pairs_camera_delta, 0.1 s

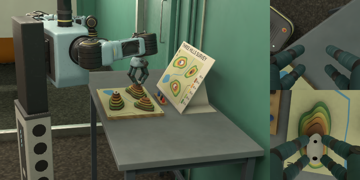R 16 -47 1916, -3 94 34, -89 13 -44, 16, tips 19 -16 130, 19 17 131, -19 16 130, -19 -16 131. L -242 -170 2095, -2 94 34, 38 -31 87, 32, tips 18 24 131, 19 -24 131, -19 -24 131, -19 24 131. Base. Camera 1521, 3 -94 -34

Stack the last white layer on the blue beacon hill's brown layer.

R: position x=+0 y=+2 z=+1 grip=-15 thumb thumb_x=+0 thumb_y=+12 thumb_z=-4 index index_x=+1 index_y=-22 index_z=-10 middle middle_x=+0 middle_y=-20 middle_z=-9 ring ring_x=+1 ring_y=+22 ring_z=-10 | L: position x=+0 y=+0 z=+0 grip=+1 thumb thumb_x=+0 thumb_y=+0 thumb_z=+0 index index_x=+0 index_y=+0 index_z=+0 middle middle_x=+0 middle_y=+0 middle_z=+0 ring ring_x=+0 ring_y=+0 ring_z=+0 | base forward=+0 left=+0 turn_left=+0.0
